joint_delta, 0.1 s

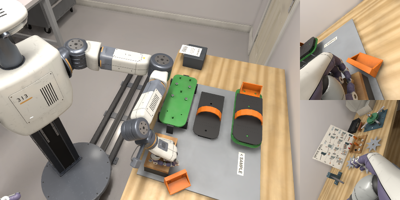R joints 25 69 7 142 -122 72 -43, 485 -255 328, 64 74 -20, 69 -67 -29, 96, tips 15 -12 123, 21 106 124, 4 106 125, -13 107 122, -28 104 102. L joints 80 38 -82 107 -134 100 -83, 580 174 68, 0 0 -100, -84 -54 0, 1, tips 18 -34 106, 18 -58 108, 6 -43 69, -10 -40 61, -21 -40 55. Torso joints 643. Base. Camera 788 -139 880, -43 48 -76, 75 66 -1

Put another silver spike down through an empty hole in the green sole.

R499500502500500500500500 L535499522502535529483499t500498499i500503498m500500498r500500498l501499499 B500500500
